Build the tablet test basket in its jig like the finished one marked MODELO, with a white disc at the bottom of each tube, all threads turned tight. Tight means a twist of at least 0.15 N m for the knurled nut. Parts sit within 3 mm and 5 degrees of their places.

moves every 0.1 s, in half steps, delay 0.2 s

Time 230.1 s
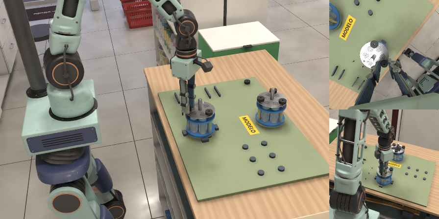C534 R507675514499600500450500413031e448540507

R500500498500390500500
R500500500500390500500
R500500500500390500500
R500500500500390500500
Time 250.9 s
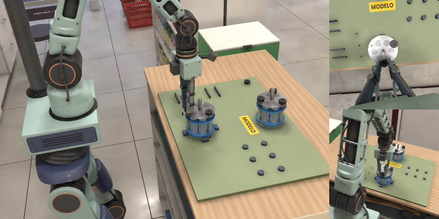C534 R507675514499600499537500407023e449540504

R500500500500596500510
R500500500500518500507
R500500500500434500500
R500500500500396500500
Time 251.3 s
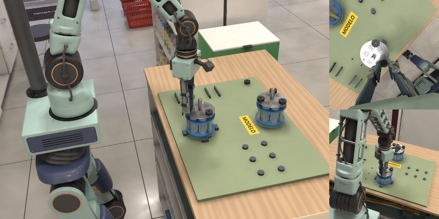C534 R507675513499600500451499413025e449540507

R500500500500390500500
R500500500500390500500
R500500500500390500500
R500500500500392500500
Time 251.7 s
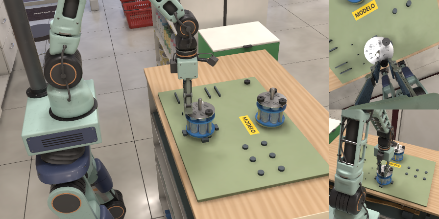C534 R507675514499600500512500401029e449540505

R500500500500398500485
R500500500500436500500
R500500500500486500500
R500500500500544500500
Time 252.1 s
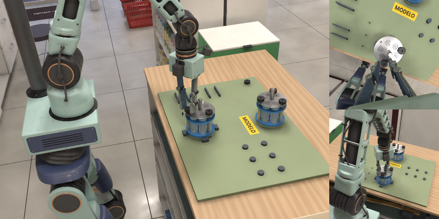C534 R507675514499600499581500441028e449540502

R500500500500590500500
R500500500500608500500
R500500500500610500500
R500500500500610500500
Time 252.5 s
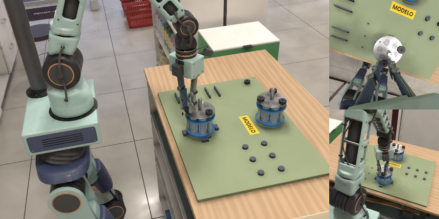C534 R507675514499600499564500423023e449540503

R500500500500610500500
R500500500500608500500
R500500500500594500510
R500500500500518500507
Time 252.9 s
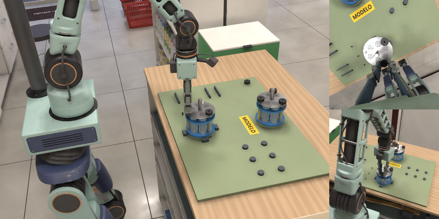C534 R507675513499600500486500401023e449540506

R500500500500434500500
R500500500500396500500
R500500500500390500500
R500500500500390500500
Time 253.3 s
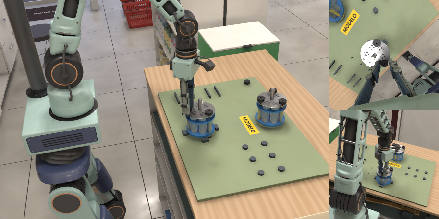C534 R507675514499600500472500404030e449540506

R500500500500390500500
R500500500500390500500
R500500500500398500485
R500500500500436500500
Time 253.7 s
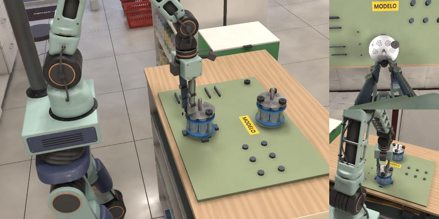C534 R507675514499600499552500415030e449540503

R500500500500486500500
R500500500500544500500
R500500500500588500500
R500500500500606500500
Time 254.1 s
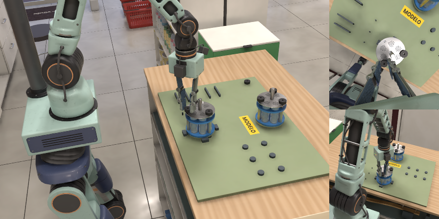C534 R507675514500600499585500447024e449540501

R500500500500610500500
R500500500500612500500
R500500500500610500500
R500500500500608500500
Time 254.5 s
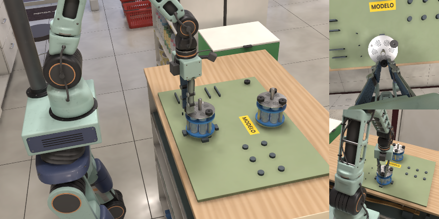C534 R507675514499600500527500404023e449540504

R500500500500594500510
R500500500500520500506
R500500500500436500500
R500500500500396500500
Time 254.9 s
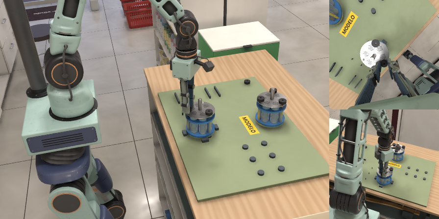C534 R507675513499600500452499413023e449540507

R500500500500390500500
R500500500500390500500
R500500500500390500500
R500500500500390500500
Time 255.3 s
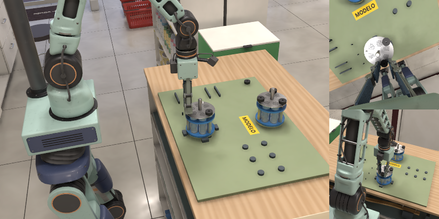C534 R507675514499600500513500401029e449540505

R500500500500400500486
R500500500500438500500
R500500500500488500500
R500500500500544500500
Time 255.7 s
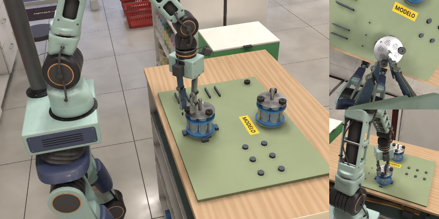C534 R507675513500600499581500441027e449540502

R500500500500588500500
R500500500500608500500
R500500500500610500500
R500500500500608500500
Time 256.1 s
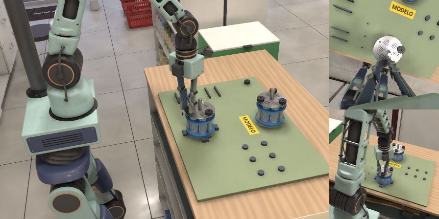C534 R507675514499600499564500423024e449540503

R500500500500608500500
R500500500500610500500
R500500500500594500510
R500500500500518500506
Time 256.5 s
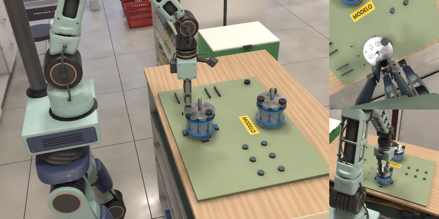C534 R507675513499600500487500401024e449540506

R500500500500436500500
R500500500500398500500
R500500500500390500500
R500500500500390500500
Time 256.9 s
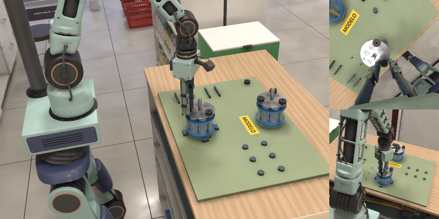C534 R507675514499600500471499404030e449540506

R500500500500390500500
R500500500500388500500
R500500500500398500500
R500500500500438500500
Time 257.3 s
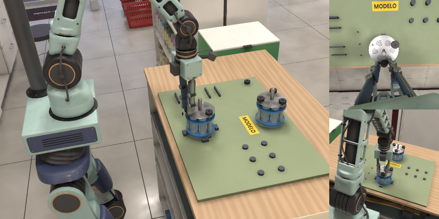C534 R507675514499600499552500414030e449540503

R500500500500476500500
hold
hold
R500500500500502500485
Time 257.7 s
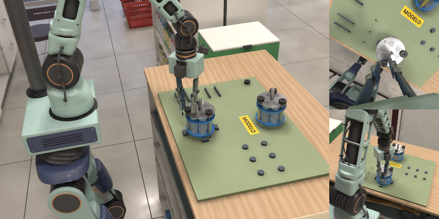C534 R507675513500600499586500449030e449540501

R500500500500510500500
R500500500500548500500
R500500500500588500500
R500500500500606500500
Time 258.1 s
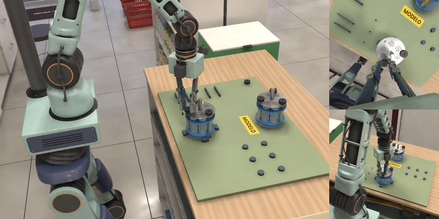C534 R507675514500600499585500447024e449540501

R500500500500610500500
R500500500500610500500
R500500500500612500500
R500500500500610500500
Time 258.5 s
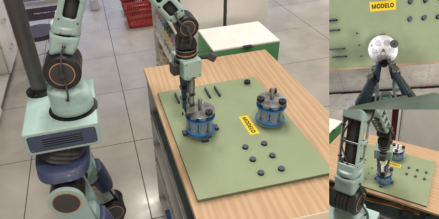C534 R507675514499600499528500404024e449540504

R500500500500594500510
R500500500500518500506
R500500500500436500500
R500500500500398500500
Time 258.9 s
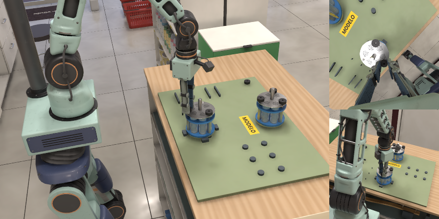C534 R507675513499600500452499412024e449540507

R500500500500390500500
R500500500500390500500
R500500500500390500500
R500498500500390500500
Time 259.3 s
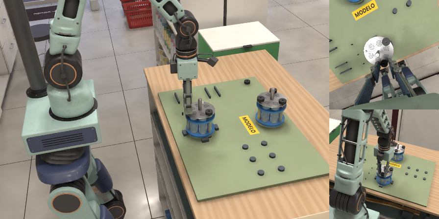C534 R507675514499600500513500401030e449540505

R500498500500398500485
R500500500500436500500
R500502500500488500500
R500502500500544500500
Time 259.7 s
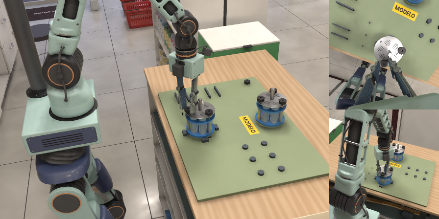C534 R507675513500600499581500441029e449540502

R500502500500588500500
R500502500500608500500
R500502500500612500500
R500502500500610500500
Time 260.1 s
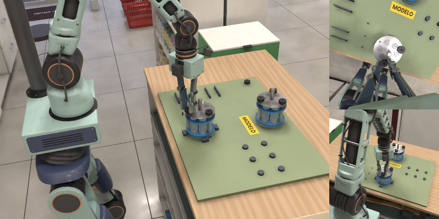C534 R507675514499600499565500424024e449540503

R500502500500606500500
R500502500500580500500
R500502500500554500500
R500502500500540500500
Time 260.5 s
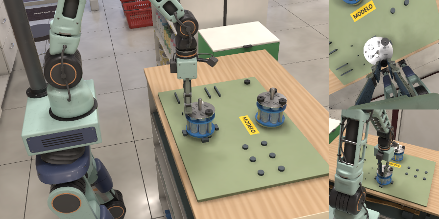C534 R507675513499600500489500401024e449540505

R500502500500536500500
R500502500500536500500
R500502500500532500510
R500502500500506500506
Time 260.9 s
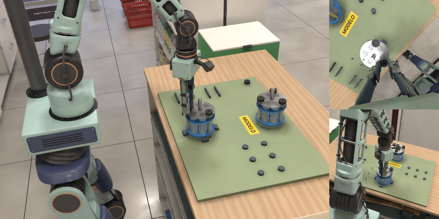C534 R507675513499600500459499409024e449540507

R500502500500480500500
R500500500500466500500
R500500500500462500500
R500500500500462500500
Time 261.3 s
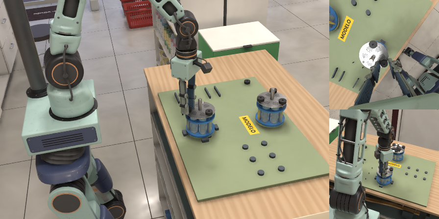C534 R507675513499600500448499415031e449540507

R500500500500458500500
R500498500500434500500
R500498500500406500500
R500500500500394500500
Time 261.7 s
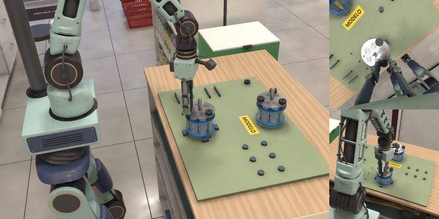C534 R507675514499600500478499402030e449540506

R500500500500390500500
R500500500500388500500
R500500500500398500485
R500500500500438500500
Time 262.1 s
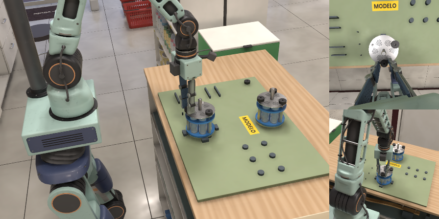C534 R507675513499600499552500414030e449540503

R500500500500486500500
R500500500500544500500
R500500500500588500500
R500500500500606500500
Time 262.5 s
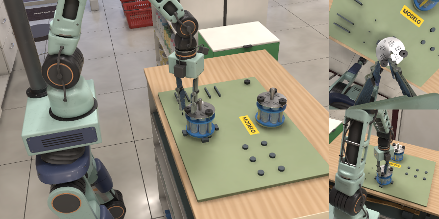C534 R507675513500600499585500447030e449540501

R500500500500610500500
R502500500500610500500
R500500500500604500500
R500502500500578500500
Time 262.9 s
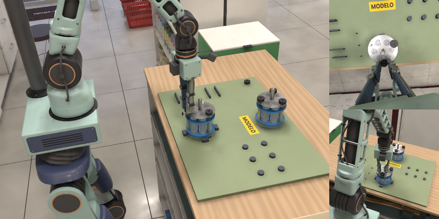C534 R507675514499600499527500404022e449540504

R500500500500552500490
R500500500500476500500
hold
hold
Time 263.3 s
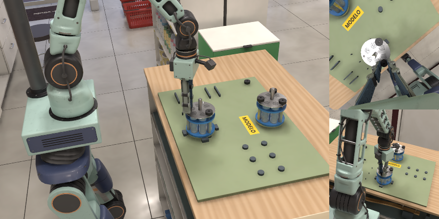C534 R507675514499600500468500405022e449540506

hold
hold
R500500500500512500500
R500500500500526500500
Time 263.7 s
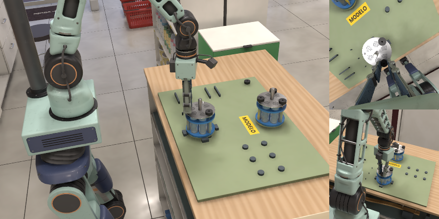C534 R507675514499600500486500401022e449540505

R500500500500532500500
R500500500500532498500
R502500500500532498500
R502500500500532500500
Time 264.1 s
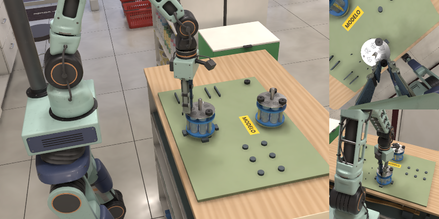C534 R507675514499600500472500404022e449540506

R502500498500526500500
R500502498500516498500
R500502498500512498500
R502500498500512500500
